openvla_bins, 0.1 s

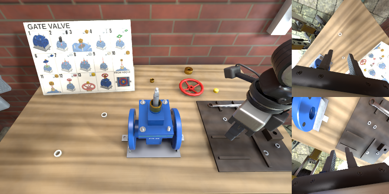R 228 87 361, -1 66 75, 77 -47 42, 27. L -284 -4 273, 0 66 75, -50 -65 57, 43. Base. Head 0 49. Camera 476, 0 -66 -75

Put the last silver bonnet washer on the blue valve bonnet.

147 134 134 127 110 106 63 128 128 128 128 128 128 99 128 128 128 128 128
